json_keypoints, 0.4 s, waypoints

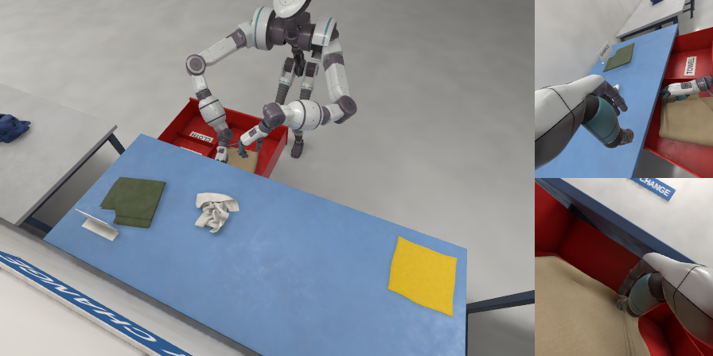R 879 -186 649, 59 12 -80, 78 16 60, 8, tips 22 44 153, 30 72 154, 6 73 154. L 882 46 982, 0 0 -100, -68 73 0, 43, tips 22 -26 153, 30 -90 154, 6 -90 154. Base. Camera 1621 437 2011, -50 -21 -84, -36 93 -2
{"right": {"points": [807.5, -199.7, 744.6, 867.7, -187.7, 640.5, 889.6, -183.3, 657.4], "thumb": [21.9, 44.2, 153.4], "index": [29.8, 72.4, 154.1], "middle": [5.7, 72.7, 154.5]}, "left": {"points": [882.7, 45.6, 1102.0, 860.8, 68.7, 982.1, 903.7, 22.4, 981.9], "thumb": [21.5, -26.0, 152.9], "index": [29.9, -89.7, 154.3], "middle": [5.9, -89.6, 154.1]}, "base": [0.0, 0.0, 0.000]}

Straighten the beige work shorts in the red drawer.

{"right": {"points": [810.1, -199.5, 744.9, 867.0, -188.2, 638.3, 895.5, -182.5, 660.4], "thumb": [21.2, 39.9, 153.3], "index": [29.8, 76.8, 155.1], "middle": [5.8, 76.6, 154.5]}, "left": {"points": [882.6, 45.5, 1102.2, 860.5, 68.7, 982.2, 903.6, 22.2, 982.1], "thumb": [21.7, -25.2, 152.9], "index": [29.9, -89.5, 154.2], "middle": [5.8, -89.6, 154.2]}}
